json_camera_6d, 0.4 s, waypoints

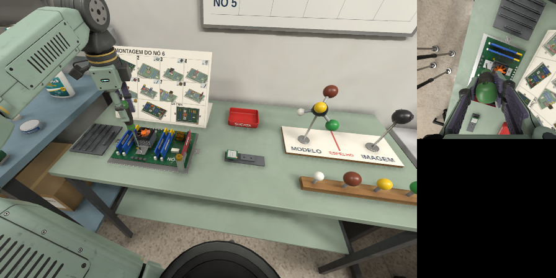R -245 -81 530, 0 70 72, -17 -71 69, 32. Base. Head 9 46. Camera 529, 0 -70 -72
{"arm": {"position": [-0.245, -0.081, 0.530], "rotation": [-0.985, 0.123, -0.120, -0.172, -0.705, 0.688], "gripper": 0.032}, "base": [0.000, 0.000, 0.000], "head": [0.151, 0.800]}

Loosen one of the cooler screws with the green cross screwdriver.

{"arm": {"position": [-0.245, -0.079, 0.529], "rotation": [-0.691, -0.517, 0.505, 0.722, -0.495, 0.483], "gripper": 0.023}, "base": [0.000, 0.000, 0.000], "head": [0.151, 0.799]}
